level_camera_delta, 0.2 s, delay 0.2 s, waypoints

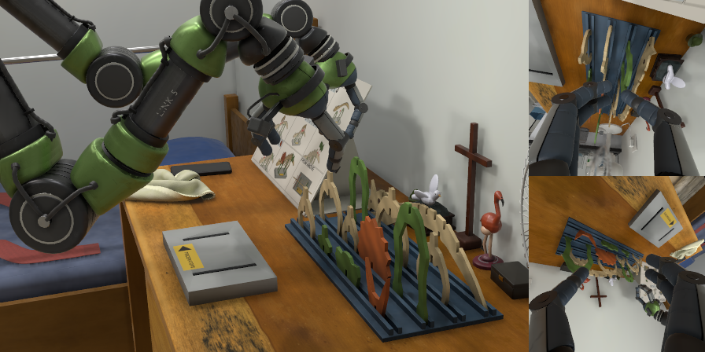R 37 302 993, 9 86 51, -85 -20 49, 80, tips 0 -49 145, 12 48 147, -12 48 147. L 132 392 1405, 11 95 -31, 93 2 37, 13, tips 0 14 144, 12 -15 145, -12 -15 145. Base. Camera 593, -1 32 95, 100 4 0

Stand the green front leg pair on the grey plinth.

R499500500499500500501t500500500i500500500m500500500 L530524479505510500508t500505502i500497502m500497502 B500500500
